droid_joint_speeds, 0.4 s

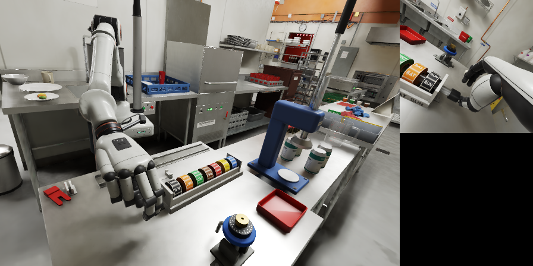R joints 15 31 92 77 25 -101, 829 -85 68, 33 9 -94, 93 14 34, 44, tips 21 34 176, 33 99 178, 9 99 178, -14 57 94, -30 55 85. Torso joints 487. Camera 1182 -204 448, -74 54 -41, 54 83 13

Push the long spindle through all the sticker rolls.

[-0.09, -0.06, 0.09, 0.14, -0.09, -0.05, 0.68, 0.001, 0.000, 0.003, 0.000, 0.000, 0.000, 0.000, 0.000, 0.000, 0.000, 0.000, 0.000, 0.000, 0.000, 0.000, 0.000]
